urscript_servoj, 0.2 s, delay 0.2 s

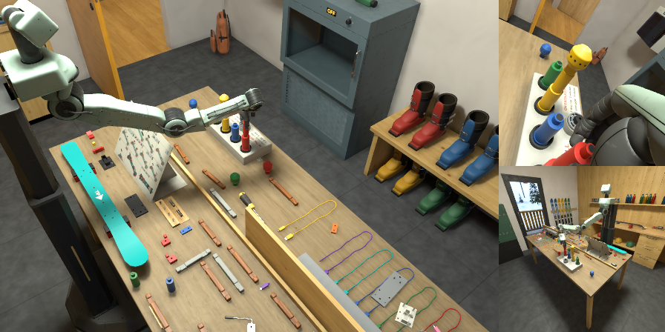R joints 17 56 48 37 -96 -74, 785 -91 1043, 0 0 -100, 45 89 0, 20, tips 20 35 148, 31 74 150, 8 75 149, -13 51 68. Torso joints 705. Base. Camera -78 -1359 2298, 40 58 -71, 82 -57 0
servoj([0.3041, 0.9834, 0.8346, 0.6400, -1.6732, -1.2940])
rq_move(211)
set_thumb([0.020, 0.035, 0.148])
set_index([0.031, 0.074, 0.150])
set_middle([0.008, 0.075, 0.149])
set_ring([-0.013, 0.051, 0.068])
set_torso([0.705])
set_base([0.000, 0.000, 0.0000])

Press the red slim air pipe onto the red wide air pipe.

servoj([0.3043, 0.9784, 0.8194, 0.6390, -1.6560, -1.3060])
rq_move(243)
set_thumb([0.025, 0.075, 0.131])
set_index([0.027, 0.052, 0.141])
set_middle([0.007, 0.054, 0.139])
set_ring([-0.013, 0.051, 0.067])
set_base([0.000, 0.000, 0.0007])
